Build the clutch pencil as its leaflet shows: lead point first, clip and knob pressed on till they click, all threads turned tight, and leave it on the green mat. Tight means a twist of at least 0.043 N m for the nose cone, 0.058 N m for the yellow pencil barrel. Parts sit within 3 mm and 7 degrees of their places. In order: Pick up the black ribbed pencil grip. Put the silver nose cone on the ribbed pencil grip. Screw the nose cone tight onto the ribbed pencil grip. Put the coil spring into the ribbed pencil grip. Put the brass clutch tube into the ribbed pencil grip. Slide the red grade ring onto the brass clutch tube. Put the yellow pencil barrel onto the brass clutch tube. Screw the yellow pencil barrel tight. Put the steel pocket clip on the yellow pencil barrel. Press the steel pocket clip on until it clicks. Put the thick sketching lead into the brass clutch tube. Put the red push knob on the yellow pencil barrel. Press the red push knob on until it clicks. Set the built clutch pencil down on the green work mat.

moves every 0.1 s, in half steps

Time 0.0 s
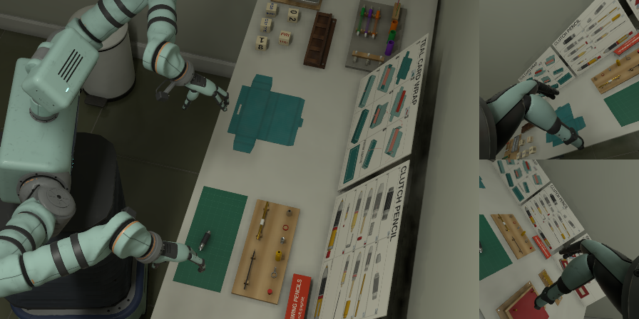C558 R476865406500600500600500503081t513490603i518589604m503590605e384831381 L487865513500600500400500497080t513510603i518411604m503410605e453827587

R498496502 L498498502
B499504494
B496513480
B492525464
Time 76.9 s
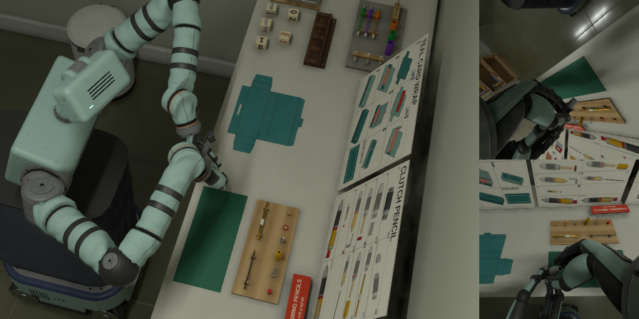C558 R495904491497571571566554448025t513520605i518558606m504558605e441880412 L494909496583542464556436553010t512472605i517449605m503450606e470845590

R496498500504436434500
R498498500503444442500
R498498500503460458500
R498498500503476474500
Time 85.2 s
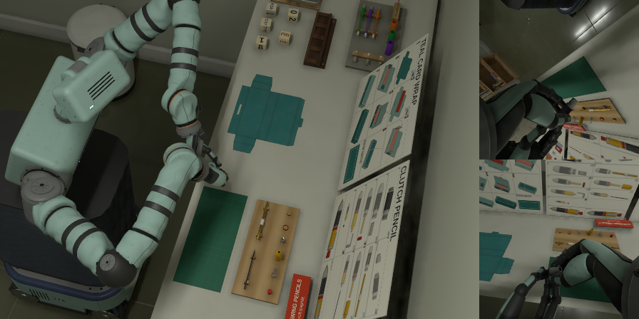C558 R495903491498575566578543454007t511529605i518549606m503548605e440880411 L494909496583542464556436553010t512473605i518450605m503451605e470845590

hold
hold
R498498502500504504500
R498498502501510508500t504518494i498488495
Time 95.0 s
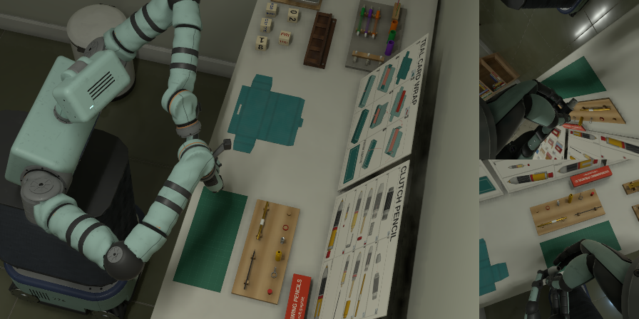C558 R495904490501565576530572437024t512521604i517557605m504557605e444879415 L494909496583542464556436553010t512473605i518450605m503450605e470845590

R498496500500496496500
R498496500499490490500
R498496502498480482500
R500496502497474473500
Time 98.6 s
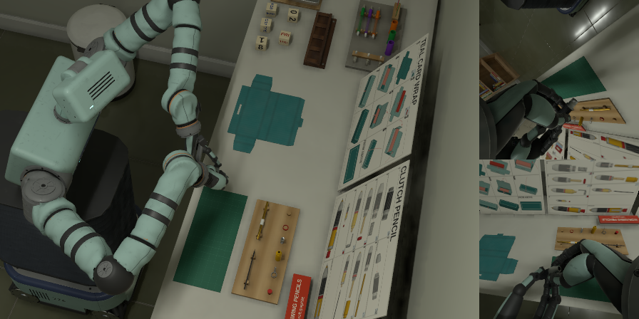C558 R495904490498569572578546458008t513528604i518550606m503547605e438883408 L494909496583542464556436553010t512473605i518450605m503450606e470845589

R498498502500502504500t502522491i499485494m501494497
R498496502501508510500t502522491
R498496502500516516500t503522491i499484493
R498496502497520522500m500494497
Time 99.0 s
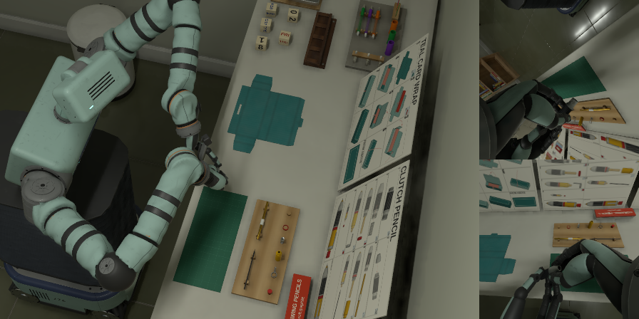C558 R495904490497569572569553451007t512529604i518550605m504547605e439882410 L494909496583542464556436553010t512473605i518450605m503450606e470845590

R498496502499520522500
R498496502500516518500t504523490
R498498500499510512500m500493497
R498498500499506506500
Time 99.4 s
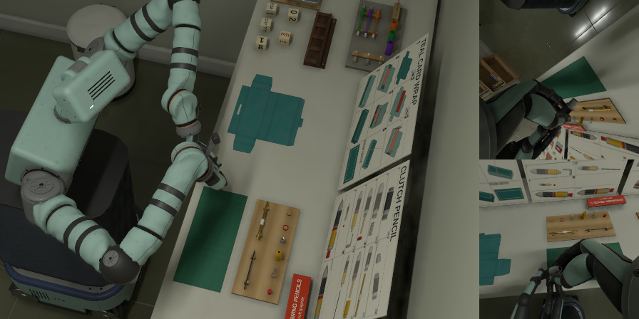C558 R495904490497569572557560444006t510530604i518550605m503547605e441879413 L494909496583542464556436553010t512473605i518450605m503450606e470845589

Rt507523490i499483493
hold
hold
hold
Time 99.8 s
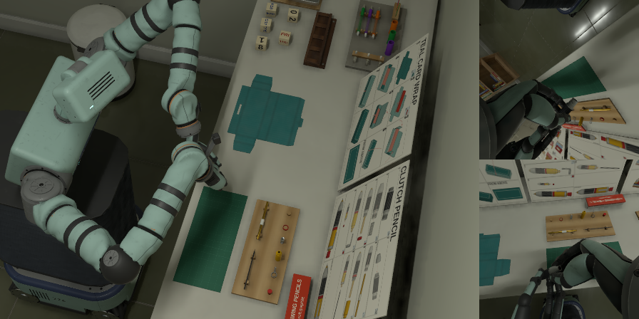C558 R495904490497569572557561444006t510530604i517550606m503546605e442879413 L494909496583543464556436553010t512473605i518450605m503450606e470845589

hold
hold
R498496502499506506500
R498496502499510512500
R498496502498510514500t507520492i500484493m501496498
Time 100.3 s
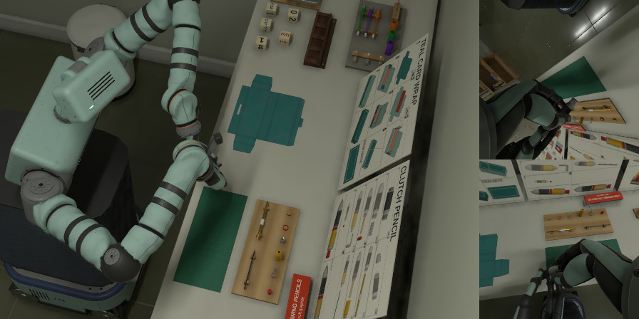C558 R495904490497569572552563442006t510530604i517550606m503545605e442878414 L494909496583543464556436553010t512473605i518450605m503450606e470845590

R498496502500510514500t507516494i500486494m501497498
R498496502501508508500
R498496500m500497499
hold
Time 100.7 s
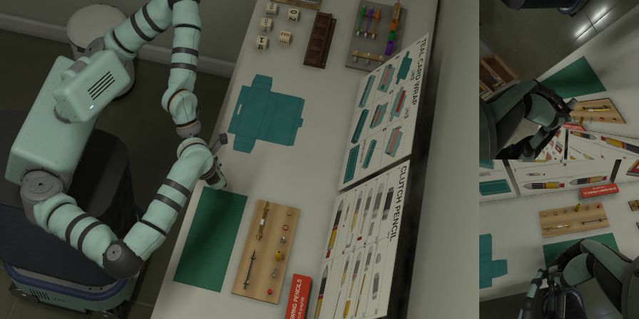C558 R495904490496569572545566439006t512529604i518550605m503546605e443878415 L494909496583542464556436553010t513473605i518450605m503451606e470845590

Rt506519493i498485494m500496498
Rt506521491i498483493m501495497 Lt501479492m501510495
Rt506523490i499482492m501494497
hold
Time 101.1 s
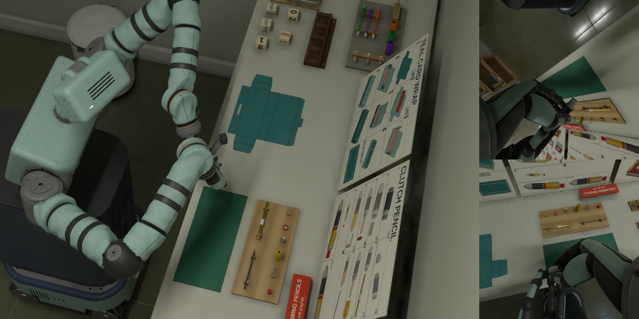C558 R495904490496569572545566439006t512529604i517550605m503546605e443878415 L494909496583542464556436553010t512473605i518450605m503451605e470845590

hold
Rt503510497i493492497m500498499
R498498500t499496501i495503501m500500499
Rt500494501i495504501m500501500
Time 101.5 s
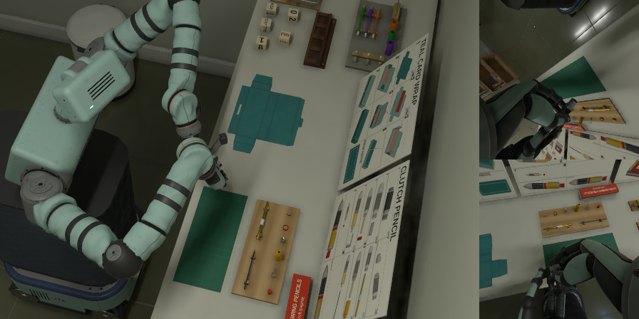C558 R495904490496569572545566439001t512534603i524549605m503546605e443877415 L494909496583543464556436553010t511473605i518450605m503450606e470845589

Rt500494501i498501500m500502500
Rt500496500i499501499m500503500
Rt500497500i499502499m500504500
Rt501492500i499508499m500511500
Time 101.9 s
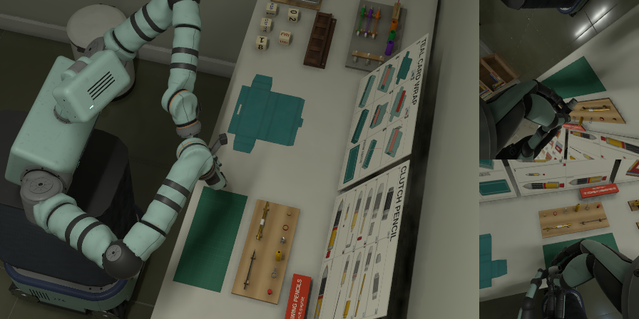C558 R495904490496569572545566439012t511526604i520552605m503549604e443878415 L494909496583542464556436553010t512473605i518450605m503450606e470845590

Ri498507500m501511500
Rt501495500i498504500
Rm500503501
R498494498
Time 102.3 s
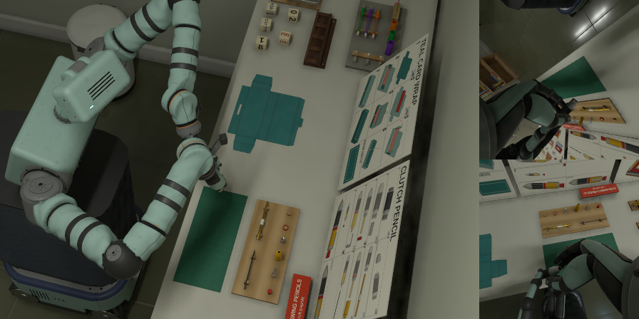C558 R495904490496569572545566439026t512520604i518559605m504559605e443878415 L494909496583542464556436553010t512473605i518450605m503450606e470845590

R499490494
R498484486
R499476478
R499474476
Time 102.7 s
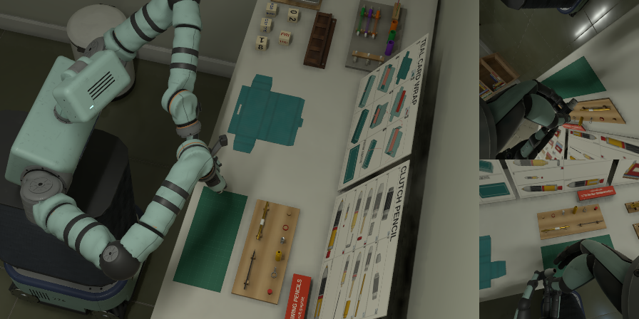C558 R495901487496569572545566439026t512520604i518558605m503559605e441876414 L494909496583542464556436553010t512473605i518450605m503450606e470845590

R498480482
R499488492
R498494498
hold
hold
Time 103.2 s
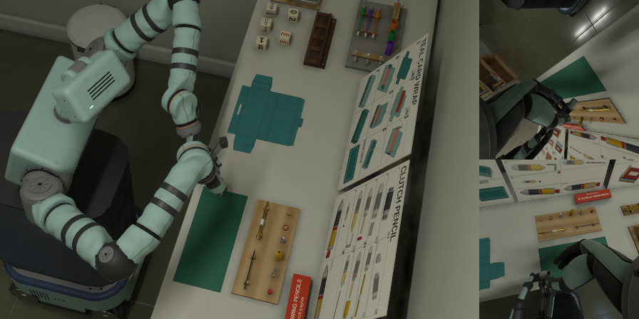C558 R495898484496569572545566439026t512520604i518558605m503559605e440875413 L494909496583542464556436553010t512473605i518450605m503450606e470845590

R504500496496498498500t500502501i500498501m500498500
R513502491493494493500t501503500i500499500m500498499
R528508487487488488500t501511498i500494499m500496499
R543512479482482484500t500501500i500499500m500499500 L498498502502500498500
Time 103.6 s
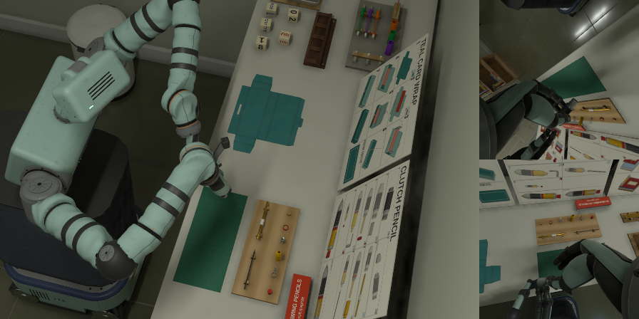C558 R499900482496573568551560438021t513523604i518556605m503557605e440874414 L494909496583542464556436553010t512473605i518450605m503450606e470845589

R558518471475474477500 L498498502509504495500
R573524462467466474500 L498500502515510492500
R586530456457460473500 L500502502528520483500
R594534453449454472500 L500504504541528475500
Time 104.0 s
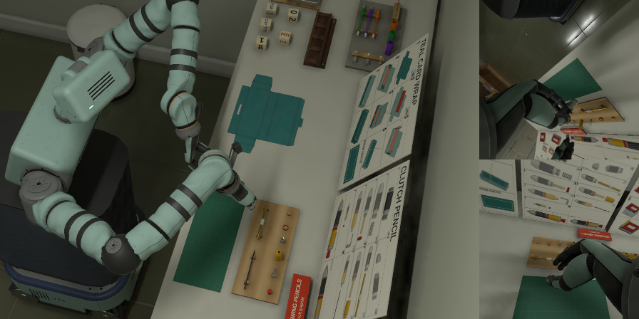C558 R515906473495588547574535443021t512522604i518556606m503556605e444874418 L494909496583541462554426539010t512473605i518450605m503450606e469843587

R598534451445448475500 L497504506548530471500e506500462
R596536453446448480500e537524543 L497504506550530470500
R579542461454456484500 L499504506550530470500
R558548469465468490500 L499504506550530468500e499500454
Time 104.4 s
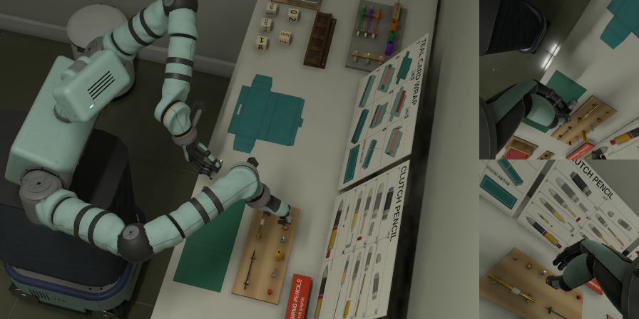C558 R534914463497599513593507465022t512522604i518556606m503556605e451877426 L494911497582538458542409502010t512473605i518450605m503450606e468841578

R532548484481482494500 L498504504550530466500e505506454
R511550495490492497500 L498506504550530466500
R500536500 L499504506550528466500e498502451
R496522500 L499504506549528463500e501508454
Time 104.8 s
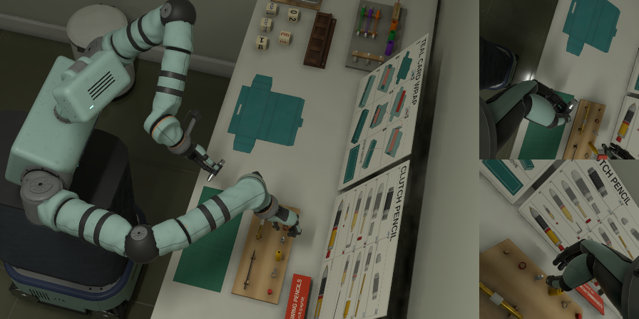C558 R540926460500600500597500476022t512522604i518556606m503556605e453883427 L494912498581534452510412454010t512473605i518450605m503450606e468841568

R498510502 L497504506547528463500
L499504506547526463500e496508451
L499504506549526461500e501516454
L499506506549526461500
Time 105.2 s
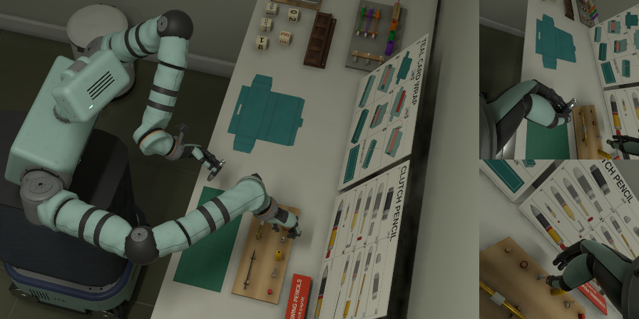C558 R540927460500600500597500476022t512522604i518556606m503556605e453884427 L495914499579531448480432429010t512473605i518450605m503450606e466842558

L499506506547524461500e496516451
L499504506545524459500e501522456
L499506506543524459500
L499504506541522463500e506528464
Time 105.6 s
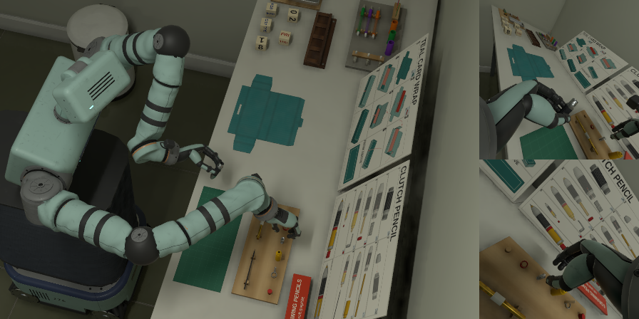C558 R540928460500600500597500476022t512522604i518556606m503556605e453884427 L495916500577527442447477419010t512473605i518450605m503450606e464845547

L498500504532516472500t503479492m501511494
L498502504518510484500
L498500504509504491500
hold
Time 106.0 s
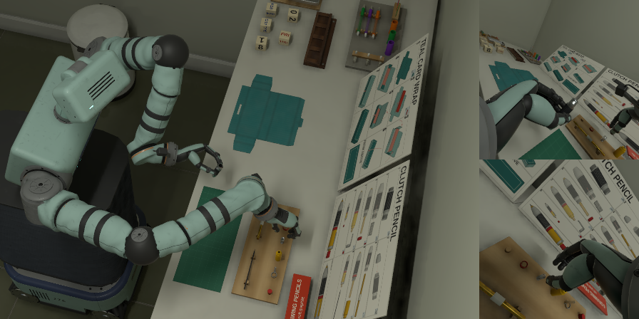C558 R540927460500600500597500476022t512522604i518556606m503556605e453884427 L495916500575526440438499422010t513473605i518450605m503451605e464847543

L498496502500500500500
hold
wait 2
L498498502
hold
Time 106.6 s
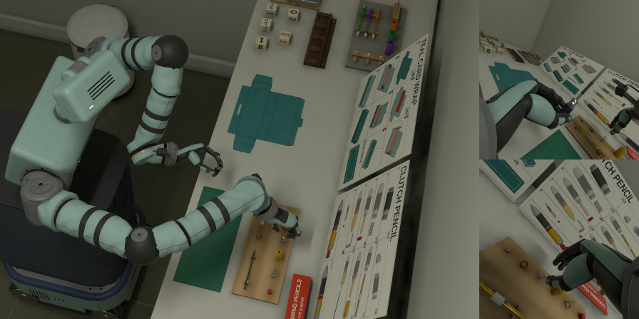C558 R540927460500600500597500476022t512522604i518556606m503556605e453884427 L495916500576526440438500422010t513473605i518450605m504451605e464847543

hold
Lm500509495
hold
hold
L500496504
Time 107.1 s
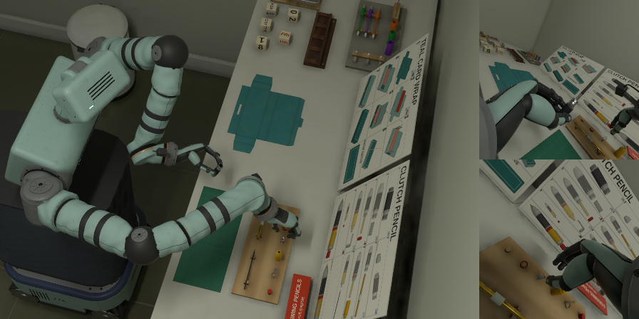C558 R540927460500600500597500476022t512522604i518556606m503556605e453884427 L495916500576526440438500422010t513473605i518450605m503451604e464847543

hold
hold
Lt500478491m501509496
hold
R498500502
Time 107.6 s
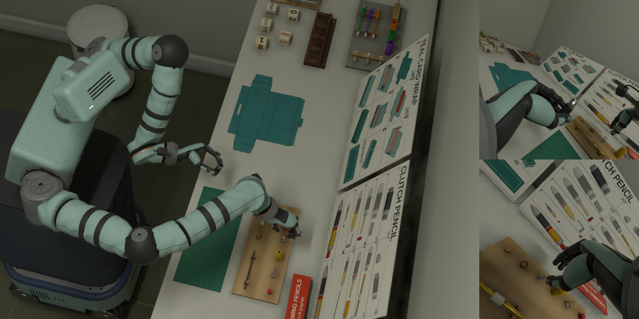C558 R540927460500600500597500476022t512522604i518556606m503556605e453884427 L495916500576526440438500422010t512473605i518450605m503451605e464847543

R498506502
R498516502
R500526500
R500532500
